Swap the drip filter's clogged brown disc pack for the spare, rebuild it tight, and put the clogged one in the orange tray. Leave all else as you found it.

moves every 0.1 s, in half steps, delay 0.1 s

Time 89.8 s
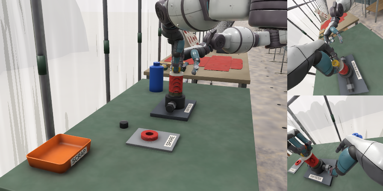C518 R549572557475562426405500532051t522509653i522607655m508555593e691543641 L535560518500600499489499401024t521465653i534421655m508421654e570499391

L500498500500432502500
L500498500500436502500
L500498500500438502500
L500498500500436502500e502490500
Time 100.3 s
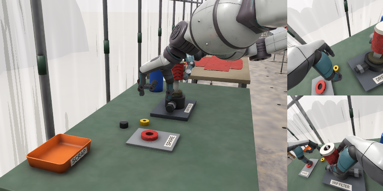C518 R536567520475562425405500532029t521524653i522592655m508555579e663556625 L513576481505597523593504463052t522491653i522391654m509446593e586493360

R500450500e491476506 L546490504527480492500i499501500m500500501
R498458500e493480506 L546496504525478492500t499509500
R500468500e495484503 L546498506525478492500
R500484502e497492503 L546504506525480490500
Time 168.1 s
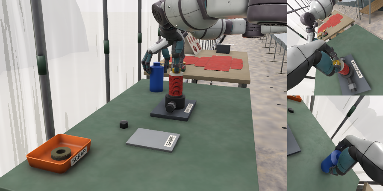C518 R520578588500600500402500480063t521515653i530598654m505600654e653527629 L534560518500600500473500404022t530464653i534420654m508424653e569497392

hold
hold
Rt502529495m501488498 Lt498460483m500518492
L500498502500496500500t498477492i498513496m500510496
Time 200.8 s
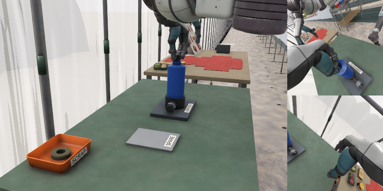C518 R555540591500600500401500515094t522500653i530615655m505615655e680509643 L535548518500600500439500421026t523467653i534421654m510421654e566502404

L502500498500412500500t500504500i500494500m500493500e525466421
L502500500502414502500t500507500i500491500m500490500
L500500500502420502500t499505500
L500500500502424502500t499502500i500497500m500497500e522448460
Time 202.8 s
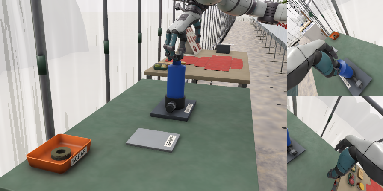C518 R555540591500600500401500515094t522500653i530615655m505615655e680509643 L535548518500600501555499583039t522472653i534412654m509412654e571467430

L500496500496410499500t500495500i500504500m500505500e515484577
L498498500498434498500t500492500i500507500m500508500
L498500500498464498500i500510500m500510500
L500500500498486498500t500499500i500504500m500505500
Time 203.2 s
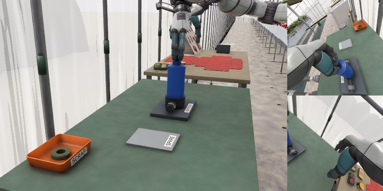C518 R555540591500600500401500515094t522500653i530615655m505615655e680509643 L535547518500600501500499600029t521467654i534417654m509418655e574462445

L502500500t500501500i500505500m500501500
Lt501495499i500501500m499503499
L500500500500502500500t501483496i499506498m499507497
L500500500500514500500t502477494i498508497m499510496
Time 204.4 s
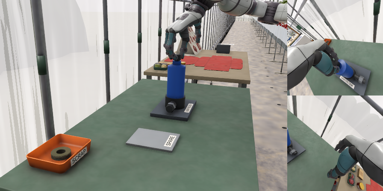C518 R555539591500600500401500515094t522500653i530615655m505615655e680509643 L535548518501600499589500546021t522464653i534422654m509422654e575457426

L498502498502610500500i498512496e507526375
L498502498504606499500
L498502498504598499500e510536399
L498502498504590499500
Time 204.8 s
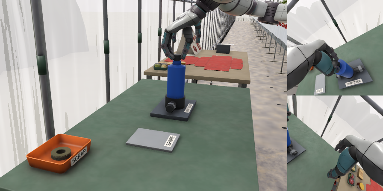C518 R555539591500600500401500515094t522500653i530615655m505615655e680509643 L535548518500600499596500470021t522464653i534422654m508423654e575463402

L498502498503580497500e508532437
L498502498503572497500t500472490
L498502498502568498500
L498502500502566498500
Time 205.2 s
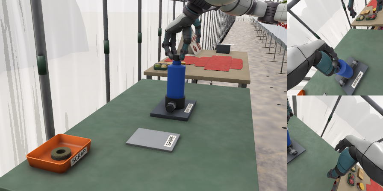C518 R555539591500600500401500515094t522500653i530615655m505615655e680509643 L535547518499600499564500423021t522464653i534422654m508422654e577470389

L498502500502564498500
L498502502502564498500e481586490
L498502502502568498500e476606501
L498500500501572496500
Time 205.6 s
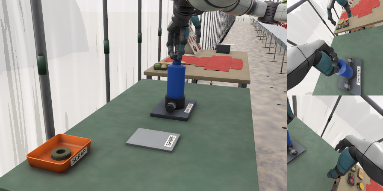C518 R555539591500600500401500515094t522500653i530615655m505615655e680509643 L535548518499600499523500403021t522464653i534422654m508422654e574482385

L500500500501574496500
L500500502500580498500
L500500502500590498500e473538574
L500500502500586498500t500485496i499507498m500507498
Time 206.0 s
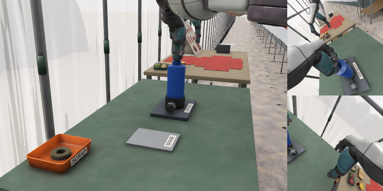C518 R555539591500600500401500515094t522500653i530615655m505615655e680509643 L535548518499600500467500406021t522464653i534422654m508422654e570497391

L501500504499570496500t500499500i500501500m500501500
L500500502498540498500t500501500i500499500m500499500
L500500502498500498500e499494506
L500500500498462498500t499500500i500499500m500499500e510484463
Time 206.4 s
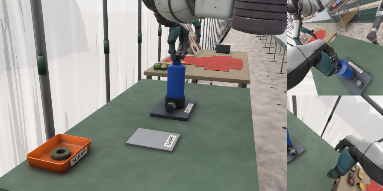C518 R555540591500600500401500515094t522500653i530615655m505615655e680509643 L535548518499600501433500426025t522466653i534421654m508421654e566502404

L500500500500430500500i500499500m500499500
L502502498500412500500t500503499i500495500m500496500e524468423
L502498500502414500500t500506499i500491500m500491500
L502498500502420500500i500493500m500492500
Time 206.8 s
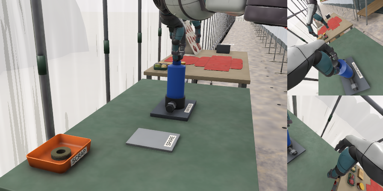C518 R555539591500600500401500515094t522500653i530615655m505615655e680509643 L535548518500600499477499403030t521468653i534418654m508419654e569497394

L500502500502426502500t500503500i500497500e522450460
L500500500500428502500m501499500
L500500500500430502500
L500498500502432502500
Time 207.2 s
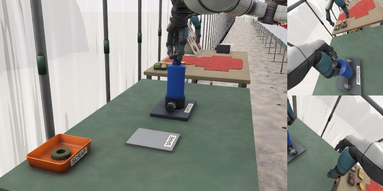C518 R555540591500600500401500515094t522500653i530615655m505615655e680509643 L535548518500600499530499405040t521473653i534413654m509412654e573487385

L500500500500432502500e501488504
L500500500500428502500e493508514
L500502500500424502500
L498500500500418502500
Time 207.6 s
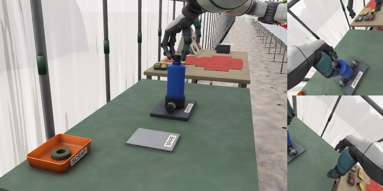C518 R555539591500600500401500515094t522500653i530615655m505615655e680509643 L535548518500600500573500431040t521472653i534413654m509412654e574483386

L500498502498412500500
L500498502498406500500e482468586
L500500502497398503500
L498500502497390503500e481476617
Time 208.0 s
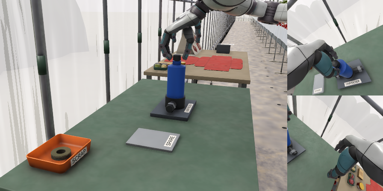C518 R555539591500600500401500515094t522500653i530615655m505615655e680509643 L535548518501600501599499489040t521472653i534413654m509412654e571480397

L500502502496388501500e484486620
L500500502496388501500e499456625
L502500502496388499500e517424631
L502494502494388501500e528418627
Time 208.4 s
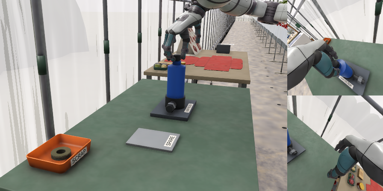C518 R555540591500600500401500515094t522500653i530615655m505615655e680509643 L535549518500600502577498564040t521472653i534413654m509412654e568474420

L502494500496388501500e530436616
L500498500496400499500t500498500i500502500m500503500e518474590
L498498500498424498500t500494500i500506500m500507500
L498502500498452498500t500491500i500509500m500509500
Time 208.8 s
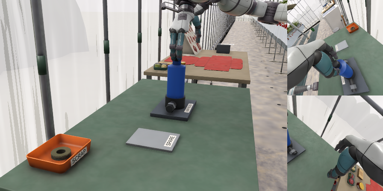C518 R555539591500600500401500515094t522500653i530615655m505615655e680509643 L535548518499600501513499599037t521471653i534414654m509414654e573462442

Lt500490500i500510500m500505500
Lt500502500i500504500m500505500
Lt501498500m500502500
L502500500t502488497i499504498m499507497
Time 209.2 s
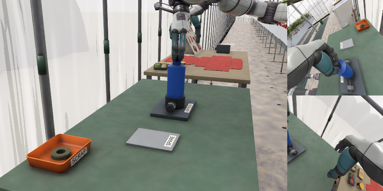C518 R555539591500600500401500515094t522500653i530615655m505615655e680508643 L535548518500600500498500600027t521468653i534422655m509420655e573464446

Lt502479494i498508497m499509495
Lm499509496
L502498500500512500500t502480495i498508498
L502498500500530500500t501481495
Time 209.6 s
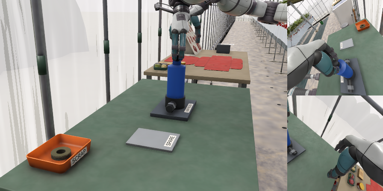C518 R555540591500600500401500515094t522500653i530615655m505615655e680508643 L535548518500600500499500600023t522465653i534422654m509421654e573464446

L500498500500564500500t501480494i499509497m500510496e508474470
L500498498500592500500t500478493i499511496m500511496
L500498498500606500500t501475492i499512496m500512495e508468426
L500498498502610500500e507474410
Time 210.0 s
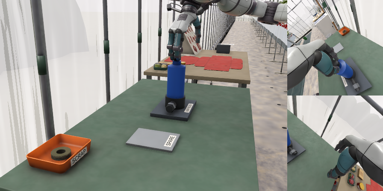C518 R555539591500600500401500515094t522500653i530615655m505615655e680509643 L535548518500600499549500587022t522465653i534422654m509422654e574460440

L500500498502612500500e500498389
L500500498502610500500t500475492e492530375
L498500498502610500500
L498500498502610500500e505534376
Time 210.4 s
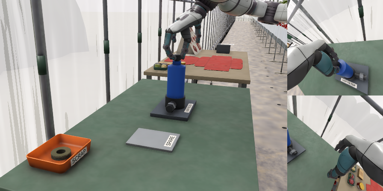C518 R555539591500600500401500515094t522500653i530615655m505615655e680509643 L535548518500600499597500526022t522465653i534423654m509422654e574460419

L498500498504604499500
L498500498503596497500e511536401
L498500498503588497500
L498500498504578499500e509532439
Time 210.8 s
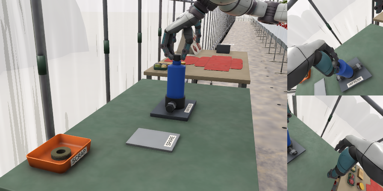C518 R555539591500600500401500515094t522500653i530615655m505615655e680509643 L535548518500600498589499454022t522465653i534423654m509422654e575467397

L498500498504572499500
L498500498503568497500
L498500500502566498500
L498500500502566498500
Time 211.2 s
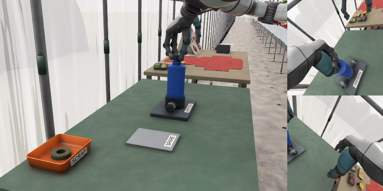C518 R555539591500600500401500515094t522500653i530615655m505615655e680509643 L535548518499600499559500419022t521465653i534423654m509421654e576474387

L498498502502566498500e480590494
L498498500501568496500e476606503
L498498500501572496500
L500498502502574498500
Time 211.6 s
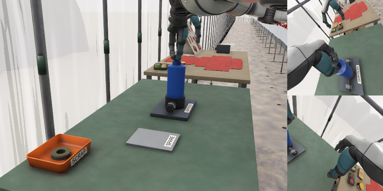C518 R555539591500600500401500515094t522500653i530615655m505615655e680509643 L535548518499600500508500400022t521465653i534423654m509421654e573490386

L500498502500582498500e477544554
L498498502500590498500t500476492i498510497m499511496
L498498502499584496500t500488497i499505499m500506498e476524583
L500498502499566496500t500501500i500501500m500501500
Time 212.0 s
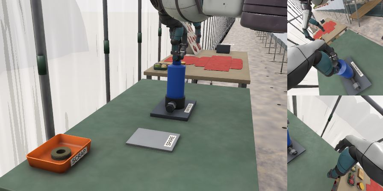C518 R555540591500600500401500515094t522500653i530615655m505615655e680509643 L535548518499600500457500410022t521465653i534423654m509421654e568500396

Li500500499m500499500
L500498502498492498500i500499500
L500498500498454500500t499500500i500499500m500498500e511486457
L500500500500424500500t499500500i500498500m500498500
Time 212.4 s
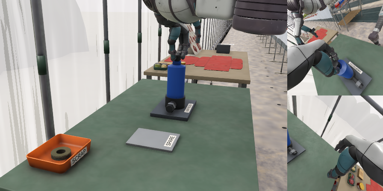C518 R555540591500600500401500515094t522500653i530615655m505615655e680509643 L535548518500600500439500421027t522468653i535421654m509420654e566502404

L502500498500412500500t500504500i500494500m500494500e525466421
L502500498502414500500t500505500i499492500m500493500
L500498500502422502500t500504500e524452450
L500500500502426502500t500501500
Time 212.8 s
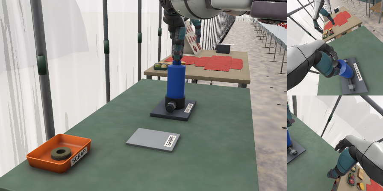C518 R555539591500600500401500515094t522500653i530615655m505615655e680509643 L535548518500600499495499400037t521472653i534414654m509414654e570496390

L500500500502428502500
L500500500500430500500
L500500500500432500500
L500500500500430502500
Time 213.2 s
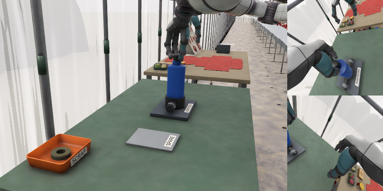C518 R555539591500600500401500515094t522500653i530615655m505615655e680509643 L535548518500600500539499408039t521472653i534413654m509412654e574486385

L500502500500428502500
L500500500500424502500
L500500500498418502500
L498500502498412502500e485470571
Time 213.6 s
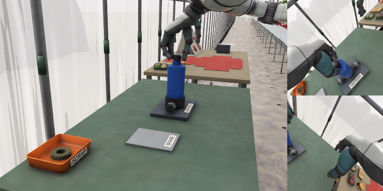C518 R555539591500600500401500515094t522500653i530615655m505615655e680509643 L535548518501600501584500445039t521472653i534413654m509412654e574480388

L498500502498402502500
L500500502496394501500e483466608
L500500500496390501500
L500500502496388501500e486486622
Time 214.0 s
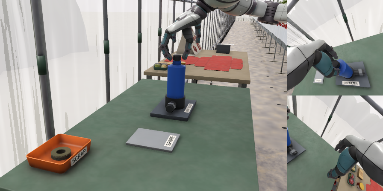C518 R555539591500600500401500515094t522500653i530615655m505615655e680509643 L535548518501600501599499513039t521472653i534413654m509412654e571474405

L500500502496388501500e494480622
L500500502496390499500e514442628
L500500500496390499500e524436624
L502496500494388501500t500499500i500499500e527448613
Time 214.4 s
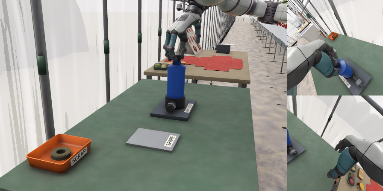C518 R555540591500600500401500515094t522500653i530615655m505615655e680509643 L535548518501600502559498581039t521472653i534413654m509412654e570468428

L502498500496404501500t500495500i500502500m500503500e520474588
L498496502498428498500t500492500i500506500m500507500
L498498500498458498500t500489500i500509500m500510500
L500500498498482498500t500496500i500510500m500505500
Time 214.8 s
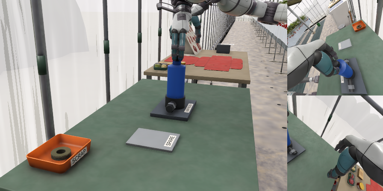C518 R555540591500600500401500515094t522500653i530615655m505615655e680509643 L535548518500600501501499600030t521466653i534416654m509417654e574462445

L502500500t501502500i500503501m500505500
Lt501498499i500499500m500501499
Lt502485497i499503499m500505498
L500502500500510500500t502475493i498509497m499509496
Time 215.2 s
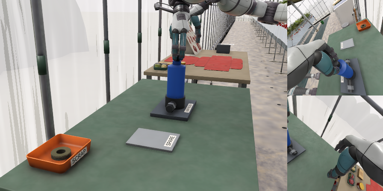C518 R555539591500600500401500515094t522500653i530615655m505615655e680509643 L535548518500600500497500600026t521466653i534420655m509421654e574463447

L500502500500526500500t503470490i498512496m499512495e504486491
L500502498500554500500t502472490m499513495
L499502496500584500500i498513496e508468453
L499502496502604500500
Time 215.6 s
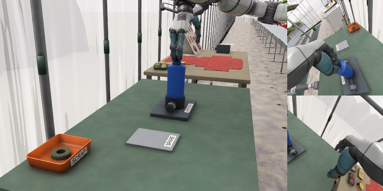C518 R555539591500600500401500515094t522500653i530615655m505615655e680509643 L535548519500600500525500597021t521463653i533421654m509421654e574461445

L497502497502610500500e507472412
L497502497502612500500e494506393
L497502497500612500500
L497502497502612500500
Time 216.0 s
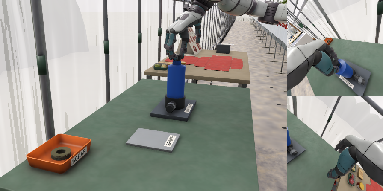C518 R555539591500600500401500515094t522500653i530615655m505615655e680509643 L535548519500600499587500550021t521463653i533421654m508422654e575457428

L498502498502612500500e504530372
L497502497502606500500e508534381
L498502498504600499500e511534395
L496502499503592497500
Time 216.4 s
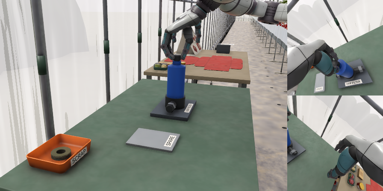C518 R555539591500600500401500515094t522500653i530615655m505615655e680509643 L535548518500600498597500475021t521464653i533421654m508422654e575463404

L496502499503582497500
L496502499504574499500e505534450
L498502500502570500500
L498502500502568498500t501472491i499512496
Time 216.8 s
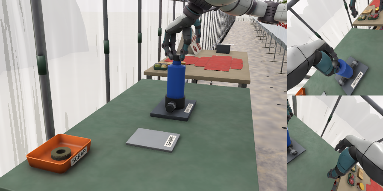C518 R555539591500600500401500515094t522500653i530615655m505615655e680509643 L535548518499600499567500425021t521464653i533421654m508422654e577470389

L498502500502566498500
L498502502502564498500e481582490
L498502502502566498500e475608499
L498502500502570498500
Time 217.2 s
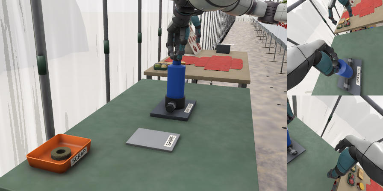C518 R555539591500600500401500515094t522500653i530615655m505615655e680509643 L535548518499600499525500403021t520464653i534422654m508422654e575481386

L498502502502574498500
L499500504500580498500
L498500502500588498500e473542572
L501500504500590498500t501481495i499508498m500508498
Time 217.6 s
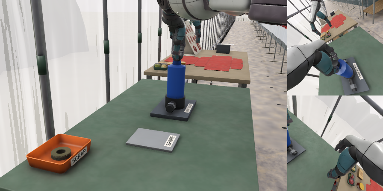C518 R555539591500600500401500515094t522500653i530615655m505615655e680509643 L535548518499600500471500404021t520464653i534422654m508422654e570497391

L501500504500574498500t500496499i500502499m500502499e481516572
L501500504500548498500t500501500i500499500m500499500
L500500502498508498500
L500500502498470498500i500499500m500499500
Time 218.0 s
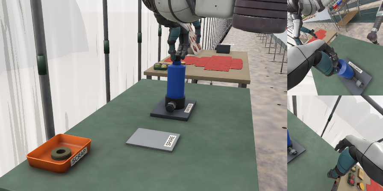C518 R555540591500600500401500515094t522500653i530615655m505615655e680509643 L535548518500600501432500426025t521466654i534421654m509421654e566501404

L502502500498436500500t499500500i500499500m500499500e516480441
L502502500500414500500t500502500i500496500m500496500
L502498500502412500500t501507499i500492500m500493500e526462424
L502498500502420502500i499492500m500493500
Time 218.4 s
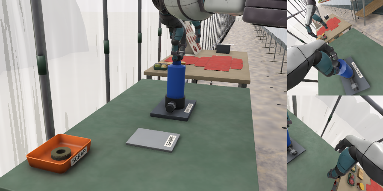C518 R555539591500600500401500515094t522500653i530615655m505615655e680509643 L535548518500600499475499403030t520468654i534418654m509418654e569498395

L500498500502426502500i499496500e523448456
L500500500502428502500t501500500
L500500500500430502500
L500500500500432502500
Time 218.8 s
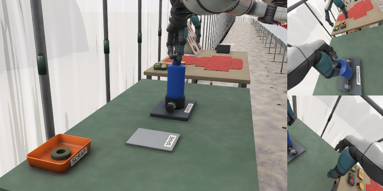C518 R555539591500600500401500515094t522500653i530615655m505615655e680508643 L535548518501600500528499404040t521473653i533412654m509413654e573488386

L500498500500430502500e505474503
L500500500500428502500e496502509
L500500502500426502500
L500500500498422502500
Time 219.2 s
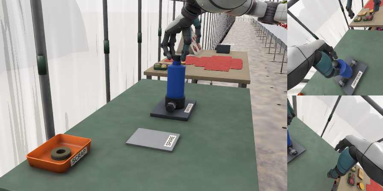C518 R555539591500600500401500515094t522500653i530615655m505615655e680509643 L535548518501600500571500429039t521472653i533412654m509413654e574483386

L500498500498414502500
L500498502498406502500e483472578
L498498502498398502500
L498498502497392503500e481476617
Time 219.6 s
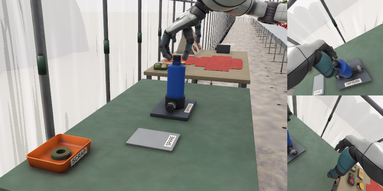C518 R555539591500600500401500515094t522500653i530615655m505615655e680509643 L535548518501600501599499486039t522472653i533412654m509413654e571480396

L500502502496388501500e484482620
L501500504496388501500e496462628
L502500502494390501500e515426632
L502496502494390501500e527416631
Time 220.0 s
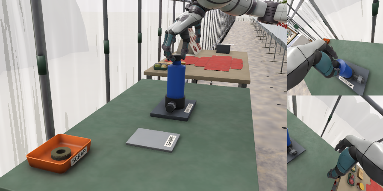C518 R555540591500600500401500515094t522500653i530615655m505615655e680509643 L535549518501600502579498561039t522472653i533412654m509413654e568475419

L500492500496388501500e531430620
L500494500498396498500t500498500m500502500e521466594
L498498500498418498500t500495500i500504500m500505500
L498500500498446498500t500492500i500507500m500508500
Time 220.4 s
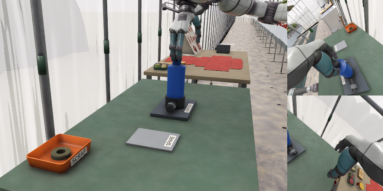C518 R555539591500600500401500515094t522500653i530615655m505615655e680509643 L535548518500600501515499599038t522471653i533412654m509414654e573462442

L500500498498474498500t500490500i500510500m500510500
L502498500498492500500t500490500i500510500m500511500
Lt501500500i500501501m501500500
Lt501489497i499501499m500504497
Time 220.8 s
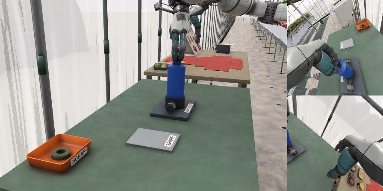C518 R555539591500600500401500515094t522500653i530615655m505615655e680509643 L535548518500600500497500600024t521466654i534422655m509421656e573464446

L500502500500504498500t502477492i498507497m499509494
L500500500500518500500t503463485i498515494m499517492
L500500498500540500500t504460483i498518493m499518491e505482485
L499498496500574500500t503460483i498520493m499521491
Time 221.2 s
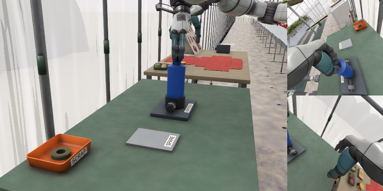C518 R555540591500600500401500515094t522500653i530615655m505615655e680509643 L535548519500600500507500600021t523463652i533421654m509421654e573464446

L499498496500600500500e507468439
L497500497502610500500e508468418
L497500497502612500500
L497500497502614500500e493518379
